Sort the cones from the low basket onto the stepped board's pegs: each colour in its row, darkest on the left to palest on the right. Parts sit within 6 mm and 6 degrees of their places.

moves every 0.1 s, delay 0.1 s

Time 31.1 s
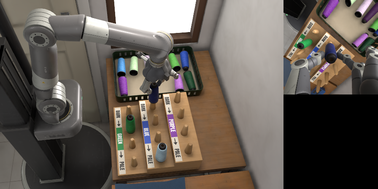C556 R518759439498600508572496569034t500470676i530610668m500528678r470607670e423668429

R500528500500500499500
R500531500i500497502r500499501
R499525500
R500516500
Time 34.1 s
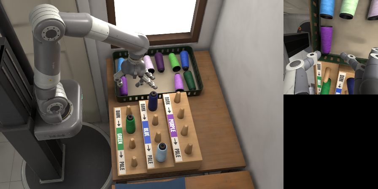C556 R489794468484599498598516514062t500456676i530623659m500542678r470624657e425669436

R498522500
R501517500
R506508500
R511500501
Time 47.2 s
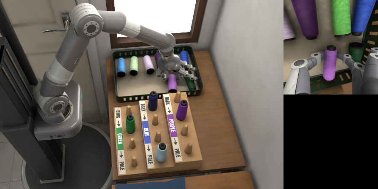C556 R544807490521598502598479502036t500470676i530621660m500529678r470621661e453684458

R499498500499500500500t500505498i500499500m500492497r500501499
R497486500496501500500i500495504r500496503
R494471499493502500500i500493505m500494498r500494505
R491455496488502501500t500504499m500495499
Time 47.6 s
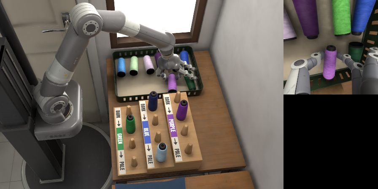C556 R543803490521598498598479502035t500469675i530616665m500527678r470616664e450683459

R490445492485503503500m500496499
R492440489486503504500i500504497r500501499
R494439486488501505500t500503500i500507495m500497500r500502498
R498439484492500504500i500508494
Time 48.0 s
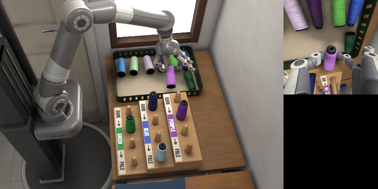C556 R539782486517597481598483502035t500470675i530608670m500528678r470614666e444680460

R501439482496500503500r500504497
R503439480498499503500i500505496m500497499r500506495
R503439480498499502500t500503500i500505496
R503439481498499502500m500497499r500505496
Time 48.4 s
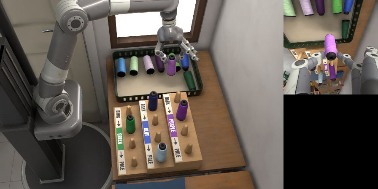C556 R539755478513596475599487504033t500471676i530613667m500527678r470613667e441677455

R504441479498498502500i500505496m500498500
R506444473499498502500i500505496m500498500
R506449466499499503500t500505500i500511491m500497501r500511491
R507459455498499503500m500497501
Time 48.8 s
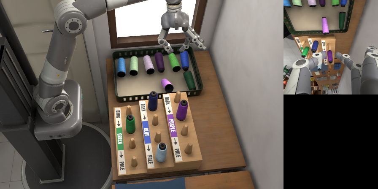C556 R541726467512596473599490507027t500474676i530615665m500523677r470615665e442677451

R509471447498499502500m500496500
R507485453499499502500t500505500m500495500
R504495475t500504500m500495500
Rt500504500m500495500
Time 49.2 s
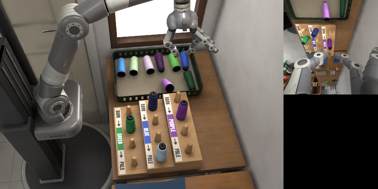C556 R544715446509596473599493508017t500479676i530624658m500519678r470624658e445677447

Rt500504500m500495500
R499500500499500500500t500504500m500495500
Rt500504500m500495500
Rt500504500m500495500
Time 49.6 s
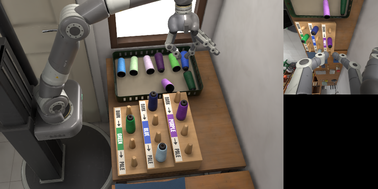C556 R544715446509595472599493509008t500483676i530624658m500514678r470624658e445677447

Rt500504500m500495500
R500495500t500493500m500509500
R500482500t500484500m500518500
R498485504501499500500t500475500m500527500
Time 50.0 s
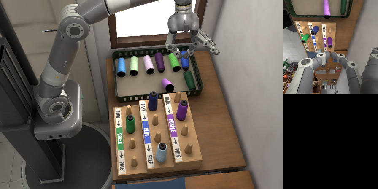C556 R544713447509595472599493509006t500484676i530624658m500513678r470624658e446678447

R495513513504498500500t500473500m500528500
R493539521505498499500
R492551523506498499500
R492554523506497499500m500504500
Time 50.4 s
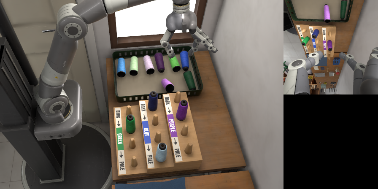C556 R542722453510597477599492511062t500457676i530624658m500542678r470624658e440675446

R493555521506497499500
R492555522506497499500
R492555522507497499500
R492555522507497499500
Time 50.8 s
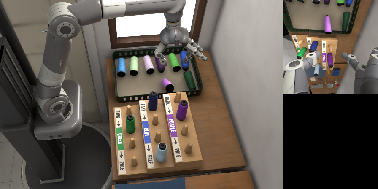C556 R538747463512598486598490515067t500454676i530624658m500544678r470624658e436673444

R493556522506497499500
R493556522506497499500
R493555522506497499500
R493551519506497499500
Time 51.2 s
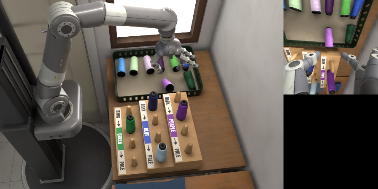C556 R535772473513599495598488518067t500454676i530624658m500544678r470624658e438674447

R495542516506497499500
R496531512
R498519507502499500500
R499509504502499500500
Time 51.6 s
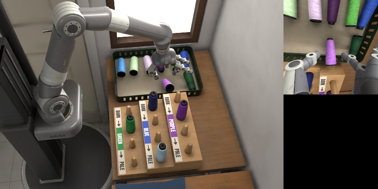C556 R533789480514599501597486520067t500454676i530624658m500544678r470624658e441676449

hold
hold
hold
R501509500501500501500t500502500m500497500
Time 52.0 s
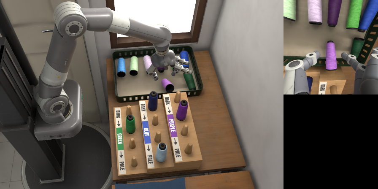C556 R533790481514599503597486521067t500454676i530624658m500544678r470624658e441676449

R503519500502499501500t500505500m500495500
R504522500503499501500m500495500
R503519501502500501500t500505500m500495500
R502517501501500501500t500505500m500495500
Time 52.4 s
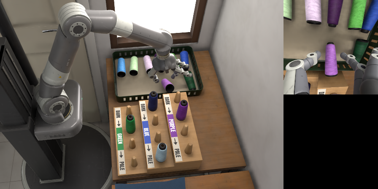C556 R534798481512599506597487521059t500458676i530624658m500540678r470624658e447678450

R502516501t500505500m500495500
R501514500t500505500m500494500
R501511501t500505500m500494500e504504506
R501506501t500505500m500494500
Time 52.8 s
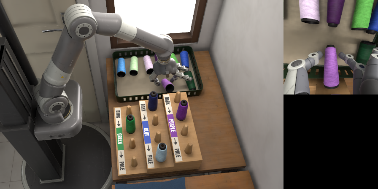C556 R535804481511599506597488521049t500462676i530624658m500534678r470624658e450680452

Rt500505500m500494500
Rt500505500m500494500
Rt500505500m500494500
Rt500505500m500494500
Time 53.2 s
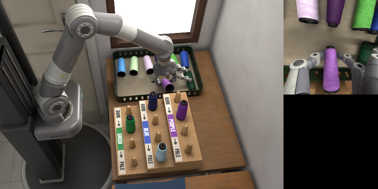C556 R535805482511599506597488521037t500468676i530624658m500528679r470624658e450681452

Rt500502500m500496499r500501499
R500498500t500504499i500498502m500492497r500498501
R498486499497500499500t500505498i500493506m500490496r500493506
R497471498492501498500t500504498i500491508m500493497r500492507
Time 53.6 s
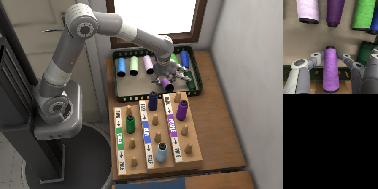C556 R535804481511599506597488521035t500468676i530623658m500526678r470621660e450681452

R495456497488501498500t500506498i500492507m500493498r500495504
R495445495485501499500t500505499m500494499
R496439492485502499500i500499501m500495499
R498438490486502500500i500501499r500501499
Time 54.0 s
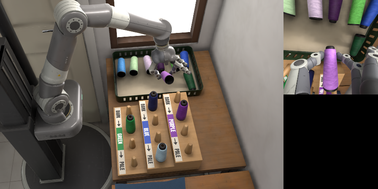C556 R533784479514598488597489522035t500468676i530614666m500526678r470614666e441677453

R501439488490501501500t500504499i500502498
R503439486494501501500
R503438484497500501500i500504497m500495499r500499500
R504439484498500501500
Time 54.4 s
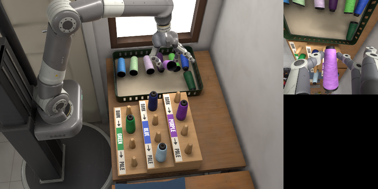C556 R533753472513596476597492521035t500468676i530612668m500526678r470615665e434674449

R505439484
R505440484498500502500
R504440482i500502498
R505442479
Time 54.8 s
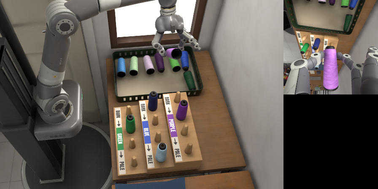C556 R535729466512596475597493522035t500469676i530617664m500527678r470613666e435673448

R508447470498501501500
R511455461
R513469451498500502500
R514481443
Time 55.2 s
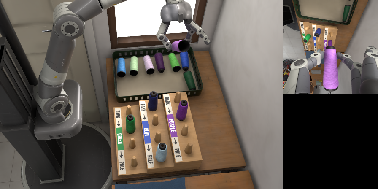C556 R539706448511596473598495521035t500469676i530614666m500527678r470613666e442676446

R516492440498500501500
R516499440
R515507441498500501500
R514516443
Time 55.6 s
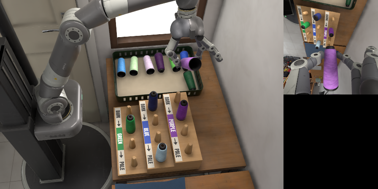C556 R545705425509595472598497522035t500469676i530613666m500527678r470613666e447677442

R512532454498500500500
R508546467498500500500e494497497
R504555483498500500500
R502558495
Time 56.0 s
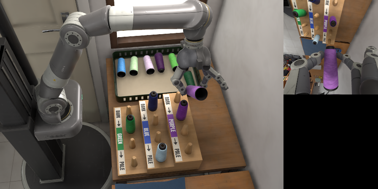C556 R550725406507595469598499521035t500469676i530613666m500527678r470613666e448677438

R500551501499500500500
R499540502
R499526502
R499513502
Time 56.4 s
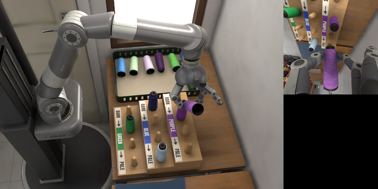C556 R550742406507595468598500521035t500469676i530613666m500527678r470613666e447676438

R500505501
hold
hold
hold
R494499514503500501500t500505499i500504497m500492498r500499501
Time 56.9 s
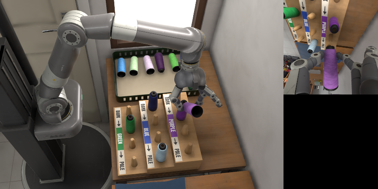C556 R550744406507595468598500521035t500469676i530613666m500527678r470613666e447676438

R488500528507500501500t500506499i500502498r500495503
R483502541511500502500i500501499r500493505
R479506549513500503500i500499501m500492498r500493505
R478512553515500503500r500494504
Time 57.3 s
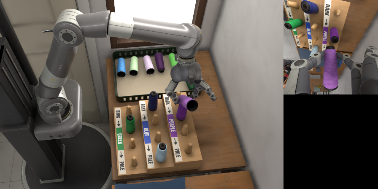C556 R545745417506597478598499521034t500469676i530612667m500526678r470610668e443675438

R478518554516500503500
R479525551516500503500
R480530549516500503500
R480533548515500503500
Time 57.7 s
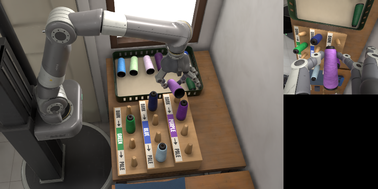C556 R535755444501600504598498521034t500469676i530613667m500527678r470604672e436672437

R480535547515500503500i500499501r500499501
R481535546516499503500
R481535546516499502500
R481536546516500502500
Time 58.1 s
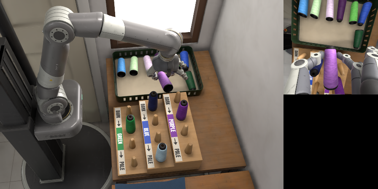C556 R526770466496596526598498522034t500469676i530612668m500527678r470604672e435672438

R481536545515500502500r500501499
R485535536512500502500
R489533527510500502500
R494533516r500499500
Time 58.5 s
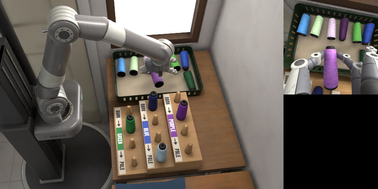C556 R518786484493589544598497522034t500469676i530611668m500527678r470604672e440674440

R498533505503501500500e516507510
R500532501e516508509
R500530500
R500522499
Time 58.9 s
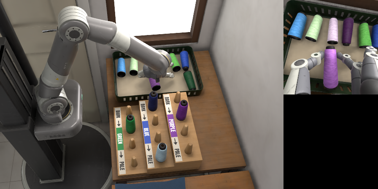C556 R517800488492587548598497521034t500469676i530611668m500527678r470603672e448677444

R500513499
R500505499
hold
hold
